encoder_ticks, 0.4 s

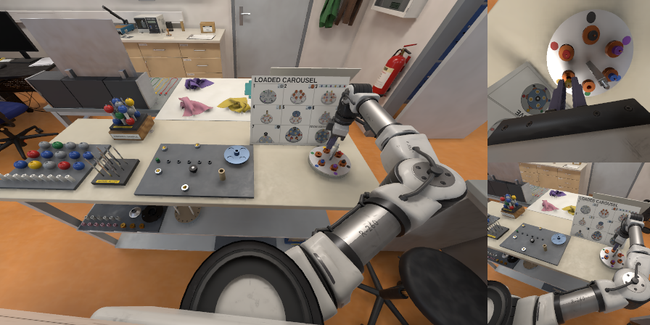R joints 62 98 -94 65 -80 90 -70, 797 -322 67, 0 0 -100, -95 31 0, 13. Torso joints 616. Base. Camera 248 6 545, 66 5 -75, 8 -100 0
2758,3168,974,2784,1132,3068,1252,13,616,0,0,2048

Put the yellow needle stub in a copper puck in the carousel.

2759,3164,972,2785,1129,3064,1253,0,616,0,0,2048
